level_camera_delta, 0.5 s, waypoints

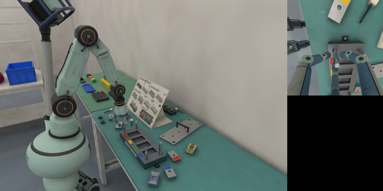R -146 668 1089, 6 100 2, 100 -6 -3, 28, tips 0 -22 146, 19 11 146, -19 11 147. Base. Camera 765, -1 39 92, 100 2 0

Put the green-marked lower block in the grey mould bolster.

R500475500500500500514t500488501i510506500m490506500 B500500500
